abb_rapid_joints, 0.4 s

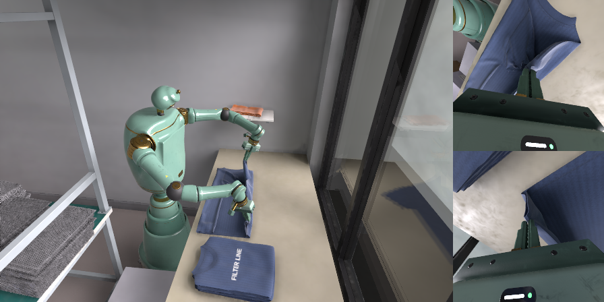R joints 70 30 -71 65 90 -80 -25, 630 -204 902, 27 17 -95, -95 18 -24, 2. L joints 92 42 -95 74 142 -114 16, 503 275 985, -30 -12 -95, 75 59 -31, 2. Torso joints 363. Base. Camera 834 -1273 1877, -26 85 -47, 96 29 1
T_ROB_R: MoveAbsJ [70.5,29.6,-70.8,65.4,90.4,-80.2,-25.1], vmax, fine, tool0;
T_ROB_R: g_MoveTo 1.8;
T_ROB_L: MoveAbsJ [92.0,41.6,-95.2,73.8,142.0,-113.7,16.3], vmax, fine, tool0;
T_ROB_L: g_MoveTo 2.2;
Set_torso [363.4];
Set_base [0.0,0.0,0.0];

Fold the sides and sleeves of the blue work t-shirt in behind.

T_ROB_R: MoveAbsJ [72.1,24.5,-69.9,55.6,90.6,-79.4,-30.3], vmax, fine, tool0;
T_ROB_R: g_MoveTo 3.1;
T_ROB_L: MoveAbsJ [92.0,41.6,-95.2,73.7,142.1,-113.8,16.2], vmax, fine, tool0;
T_ROB_L: g_MoveTo 2.1;
Set_base [-21.8,-3.5,0.0];
